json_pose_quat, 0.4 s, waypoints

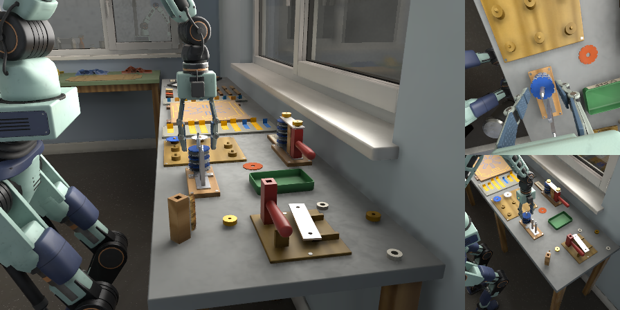R 430 -29 87, 0 0 -100, 100 0 0, 64. Base. Camera 366 -1000 384, 15 93 -33, 99 -16 -1
{"arm": {"position": [0.430, -0.029, 0.087], "rotation": [0.001, -0.706, -0.708, 0.000], "gripper": 0.064}, "base": [0.000, 0.000, 0.000]}

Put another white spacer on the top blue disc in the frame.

{"arm": {"position": [0.429, -0.030, 0.172]}}
